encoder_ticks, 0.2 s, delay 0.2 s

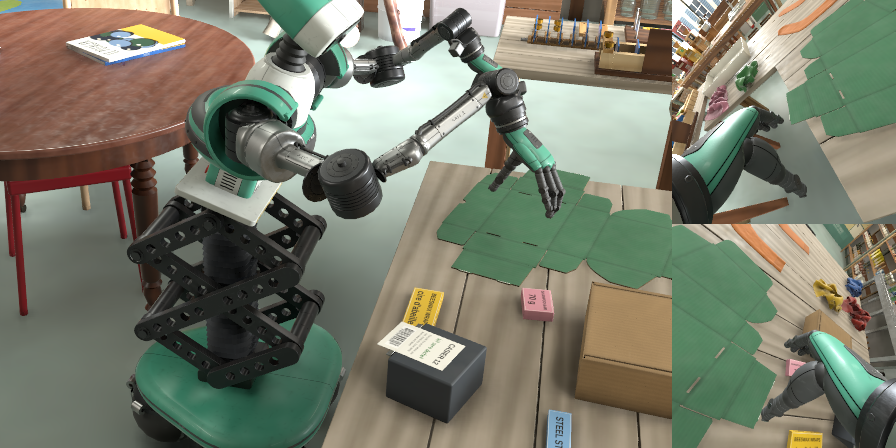R joints 107 42 -64 90 61 -103 52, 628 -216 950, -16 -4 -99, 96 -26 -14, 96, tips 15 -12 123, 21 106 124, 4 106 125, -13 107 122, -28 104 102. L joints 72 60 -28 122 62 -99 41, 531 255 930, -1 0 -100, -100 1 1, 96, tips 15 12 123, 21 -106 124, 4 -106 125, -12 -107 122, -28 -104 102. Torso joints 113. Base. Camera 608 -1784 1710, -18 86 -48, 97 22 3
3264,2522,1316,3069,2740,879,2634,96,15,-12,123,21,106,124,4,106,125,-13,107,122,-28,104,102,2872,2733,1729,3436,2757,926,2514,96,15,12,123,21,-106,124,4,-106,125,-12,-107,122,-28,-104,102,113,0,0,2048

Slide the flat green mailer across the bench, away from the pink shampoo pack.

3264,2523,1317,3070,2740,878,2635,96,15,-12,123,21,106,124,4,106,125,-13,107,122,-28,104,102,3036,2527,1604,3152,2675,913,2348,96,15,12,123,21,-106,124,4,-106,125,-12,-107,122,-28,-104,102,113,0,0,2048
